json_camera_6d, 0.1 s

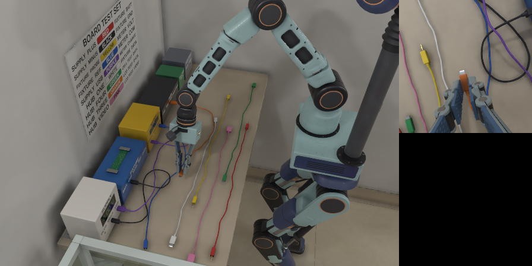R -60 123 1341, -9 86 49, -95 -23 23, 12. Base. Camera 1074, 0 -73 -68
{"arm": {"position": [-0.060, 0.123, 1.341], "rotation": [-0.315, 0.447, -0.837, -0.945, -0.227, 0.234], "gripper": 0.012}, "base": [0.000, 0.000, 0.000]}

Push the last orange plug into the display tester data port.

{"arm": {"position": [-0.055, 0.073, 1.369], "rotation": [-0.419, 0.417, -0.807, -0.902, -0.295, 0.316], "gripper": 0.000}, "base": [0.000, 0.000, 0.000]}
